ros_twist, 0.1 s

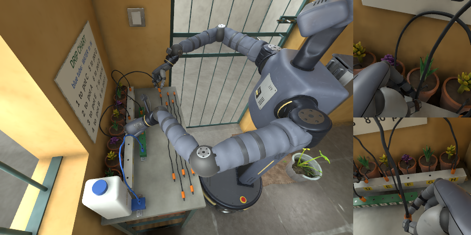R 614 -125 181, -16 65 -74, 98 -1 -21, 1, tips 15 35 124, 16 59 125, 6 45 62, -10 43 55, -22 42 51. L 725 120 90, 52 -39 -76, -60 -80 -1, 0, tips 16 -39 124, 16 -55 125, 6 -43 72, -10 -40 64, -21 -39 58. Base. Camera 445 585 751, 5 -66 -75, -99 -14 6

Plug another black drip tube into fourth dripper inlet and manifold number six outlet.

right_twist: {linear: {x: 0.000, y: 0.000, z: 0.000}, angular: {x: 0.00, y: 0.00, z: 0.00}}
right_gripper: {position: 0.000}
right_thumb: {thumb_x: 0.000, thumb_y: 0.000, thumb_z: 0.000}
right_index: {index_x: 0.000, index_y: 0.000, index_z: 0.000}
right_middle: {middle_x: 0.000, middle_y: 0.000, middle_z: 0.000}
right_ring: {ring_x: 0.000, ring_y: 0.000, ring_z: 0.000}
right_little: {little_x: 0.000, little_y: 0.000, little_z: 0.000}
left_twist: {linear: {x: -0.005, y: 0.003, z: -0.044}, angular: {x: 0.00, y: 0.00, z: 0.00}}
left_gripper: {position: 0.000}
left_thumb: {thumb_x: 0.000, thumb_y: 0.000, thumb_z: 0.000}
left_index: {index_x: 0.000, index_y: 0.000, index_z: 0.000}
left_middle: {middle_x: 0.000, middle_y: 0.000, middle_z: -0.009}
left_ring: {ring_x: 0.000, ring_y: 0.000, ring_z: -0.010}
left_little: {little_x: 0.000, little_y: 0.000, little_z: 0.000}
cmd_vel: {linear: {x: 0.000, y: 0.000}, angular: {z: 0.00}}
